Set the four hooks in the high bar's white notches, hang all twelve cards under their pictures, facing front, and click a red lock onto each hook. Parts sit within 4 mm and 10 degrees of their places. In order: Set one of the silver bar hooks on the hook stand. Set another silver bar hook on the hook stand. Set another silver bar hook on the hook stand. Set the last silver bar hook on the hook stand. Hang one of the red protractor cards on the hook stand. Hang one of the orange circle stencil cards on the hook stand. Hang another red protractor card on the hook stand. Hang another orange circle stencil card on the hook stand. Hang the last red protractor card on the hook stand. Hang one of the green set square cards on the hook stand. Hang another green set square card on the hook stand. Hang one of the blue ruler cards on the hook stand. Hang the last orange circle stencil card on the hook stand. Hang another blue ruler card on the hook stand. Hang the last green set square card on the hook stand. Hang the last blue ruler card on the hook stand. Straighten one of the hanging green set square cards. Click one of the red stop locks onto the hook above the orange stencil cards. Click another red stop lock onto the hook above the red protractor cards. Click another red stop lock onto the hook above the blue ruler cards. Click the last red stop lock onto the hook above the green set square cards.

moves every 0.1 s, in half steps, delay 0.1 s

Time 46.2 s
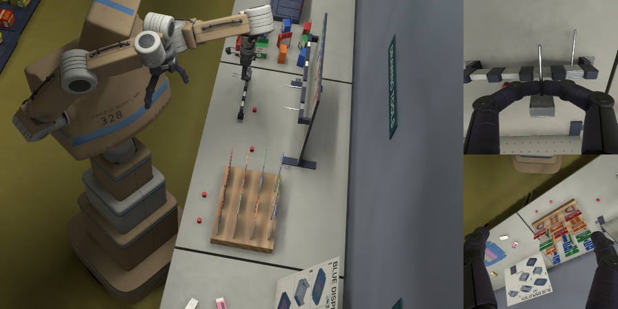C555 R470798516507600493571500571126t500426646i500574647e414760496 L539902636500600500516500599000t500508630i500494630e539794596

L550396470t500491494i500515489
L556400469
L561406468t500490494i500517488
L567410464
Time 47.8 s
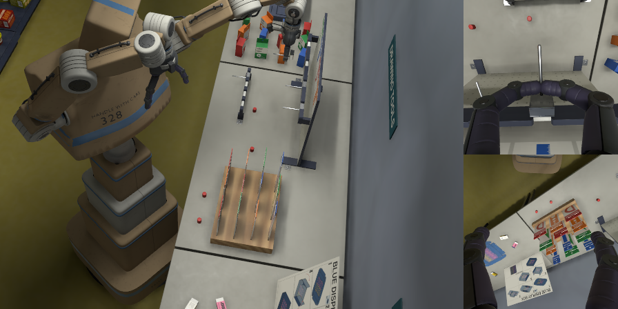C555 R470798516507600493571500571126t500426646i500574647e413760496 L573856618500600500516500599000t500507630i500494631e524770589

L545502492
L560506490
L552510489
L533512492
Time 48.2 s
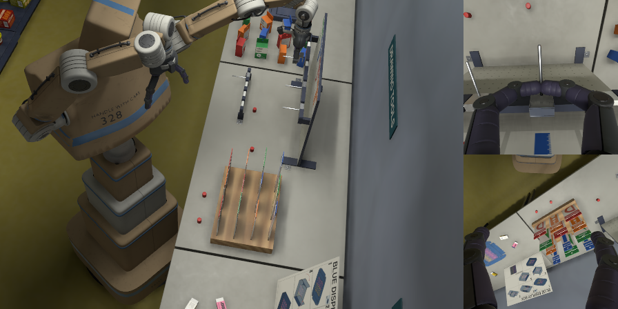C555 R470798516507600493571500571126t500426646i500574647e413760496 L584858616499600500516500599000t500507630i500494631e528774595

L515510496
L504506499
L500500498
L500498498
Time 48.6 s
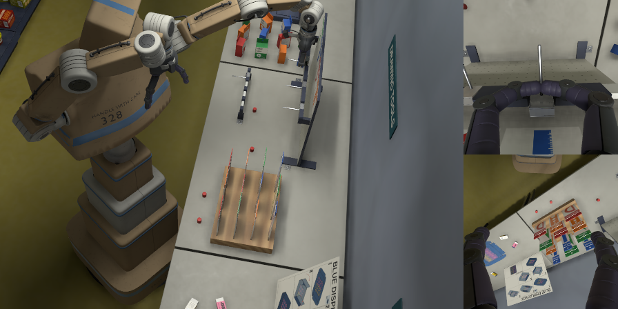C555 R470798516507600493571500571126t500426646i500574647e413760496 L587860616500600500516500599000t500507630i500494631e531778598

L502498500
L502498500
L500502500
L496506499
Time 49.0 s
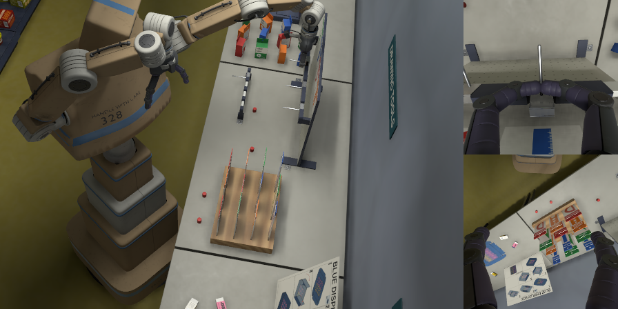C555 R470798516507600493571500571126t500426646i500574647e413760496 L589860616500600500516500599000t500507630i500494631e531779599

L496516499
L496524499
L496524499
L496516499
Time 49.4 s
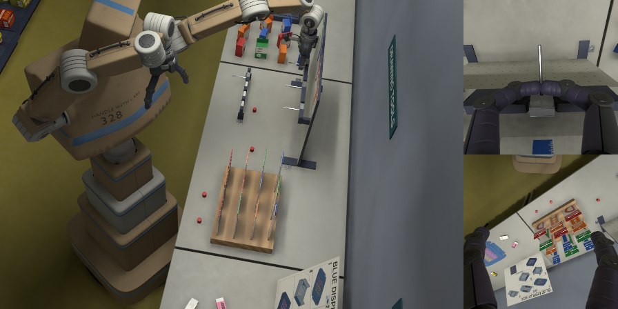C555 R470798516507600493571500571126t500426646i500574647e413760496 L588865615500600500516500599000t500507630i500494631e532781598

L496508499
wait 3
Lt500493495i500513491
Lt500501500i500501500
Lt500502500i500498500
Lt500504500i500495500
Lt500509500i500490500
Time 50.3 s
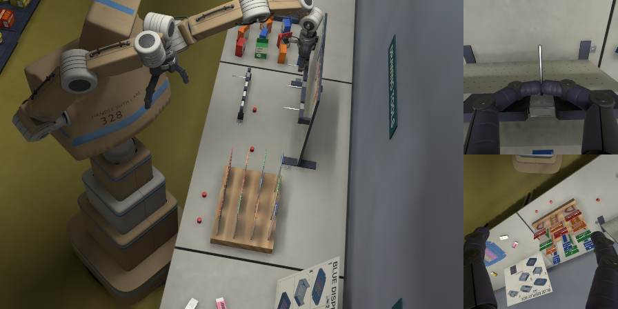C555 R470798516507600493571500571126t500426646i500574647e413760496 L589867615500600500516500599000t500508630i500494631e533782597

Lt500507500
hold
Li500498500
hold
